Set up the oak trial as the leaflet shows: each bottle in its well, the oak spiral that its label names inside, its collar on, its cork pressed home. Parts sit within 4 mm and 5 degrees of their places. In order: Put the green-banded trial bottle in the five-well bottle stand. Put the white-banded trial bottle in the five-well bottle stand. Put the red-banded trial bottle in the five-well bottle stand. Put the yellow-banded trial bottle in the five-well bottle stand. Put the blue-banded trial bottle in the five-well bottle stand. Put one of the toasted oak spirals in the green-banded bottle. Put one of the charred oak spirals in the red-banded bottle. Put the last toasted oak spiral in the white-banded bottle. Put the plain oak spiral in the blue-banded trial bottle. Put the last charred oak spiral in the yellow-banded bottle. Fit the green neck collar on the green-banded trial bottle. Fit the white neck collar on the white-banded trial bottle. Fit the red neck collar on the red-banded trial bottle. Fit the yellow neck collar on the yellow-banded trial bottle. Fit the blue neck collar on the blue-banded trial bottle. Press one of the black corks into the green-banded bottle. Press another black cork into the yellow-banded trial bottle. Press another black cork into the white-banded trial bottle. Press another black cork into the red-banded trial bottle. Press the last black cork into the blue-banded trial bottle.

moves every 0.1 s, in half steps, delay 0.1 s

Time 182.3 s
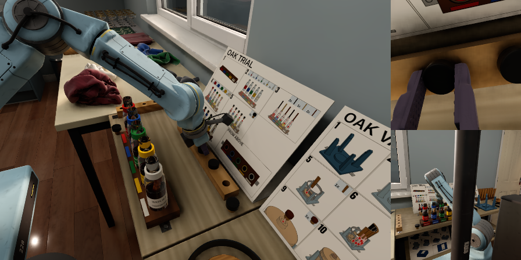C537 R508614372531594513542499409029e421525370

R500474500
R500444500
R492416496
R481404494
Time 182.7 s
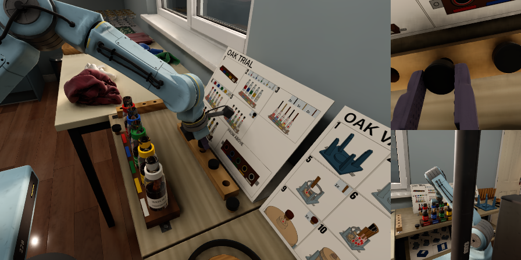C537 R507604372531594513542499409029e417521369

R459406487
R439420479
R424436473
R415444470
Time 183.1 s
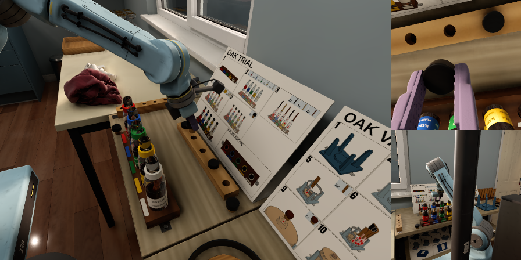C537 R495586368531594513542499409029e403507363

R412448469
R412450469
R412450469
R413452471
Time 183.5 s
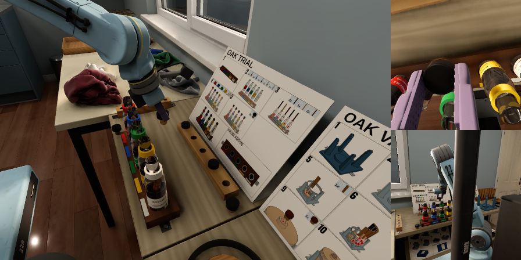C537 R476574361531594514542499409029e385494353

R431472475
R454496483
R477504492
R492502499500498500500
